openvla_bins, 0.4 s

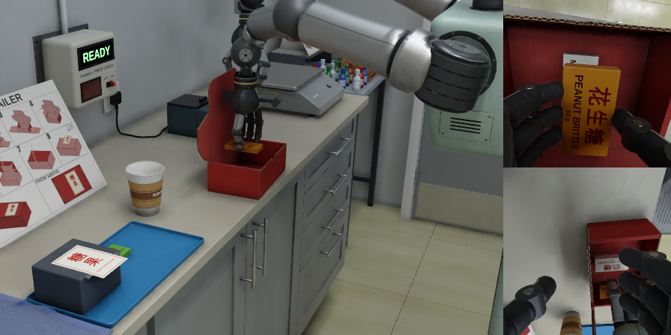R -20 -249 1848, -9 99 13, 94 13 -32, 56, tips 0 -37 145, 23 36 147, 0 36 147, -23 36 147. L -19 -67 1724, -2 93 36, -34 33 -88, 41, tips 0 31 145, 23 -28 147, 0 -29 147, -23 -28 147. Base. Camera 1598, 2 -93 -37

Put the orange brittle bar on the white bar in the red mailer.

128 128 127 128 128 128 113 128 128 128 128 128 128 128 128 128 128 128 128 129 129 137 128 128 128 54 128 128 128 128 128 128 128 128 128 128 128 128 128 128 128
